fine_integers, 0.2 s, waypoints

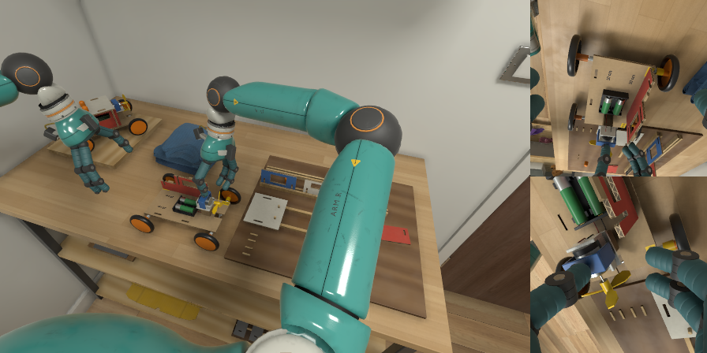R 509 -74 112, -20 16 -97, 76 -60 -26, 42, tips 0 -30 145, 12 29 146, -12 29 147. L 518 159 164, -3 -34 -94, 100 -9 1, 120, tips 0 69 145, 12 -68 146, -12 -68 146. Base. Camera 40 -194 621, 71 -1 -71, 2 -100 3
50868,-7414,11200,-26117,-12677,1611,4214,0,-3046,14522,1151,2850,14626,-1151,2906,14651,51844,15882,16423,21252,19373,-3716,11979,0,6906,14516,1151,-6810,14650,-1152,-6757,14646,0,0,0

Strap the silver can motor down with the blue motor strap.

50941,-7492,9998,-26178,-12703,1606,4159,0,-2926,14527,1151,2823,14620,-1151,2846,14646,51876,15884,16382,21252,19375,-3720,11940,0,6896,14522,1152,-6816,14614,-1152,-6804,14622,1,-16,-1
